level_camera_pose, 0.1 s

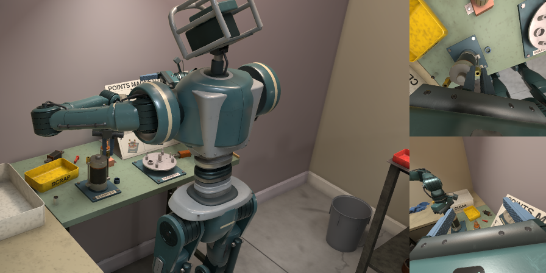R -152 746 1860, -91 7 -40, -41 -6 91, 110. L -260 920 1592, 0 100 0, 100 0 7, 12. Base. Camera 1891, 5 46 89, 99 -11 0
R462687715409507460459494591110 L435730648500600500600500507012 B500500500

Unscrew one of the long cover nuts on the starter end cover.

R462686715 L435730648500600500586500551000
